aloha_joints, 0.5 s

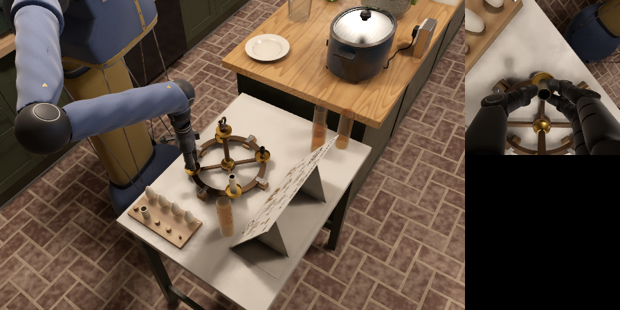R joints 87 50 -117 126 -66 -19 37, 527 -257 81, 0 1 -100, -58 81 1, 13, tips 0 -19 176, 15 17 178, -15 17 177. Torso joints 845. Base. Camera 1180 -1000 1255, -34 54 -77, 88 46 -7
[1.513, 0.872, -2.045, 2.201, -1.154, -0.326, 0.648, 0.09, 0.000, -0.019, 0.176, 0.015, 0.017, 0.178, -0.015, 0.017, 0.177, 0.845, 0.000, 0.000, 0.000]

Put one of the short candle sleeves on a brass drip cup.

[1.519, 0.875, -2.042, 2.206, -1.160, -0.318, 0.650, 0.12, 0.000, -0.022, 0.176, 0.015, 0.020, 0.178, -0.015, 0.021, 0.178, 0.844, 0.000, 0.000, 0.000]
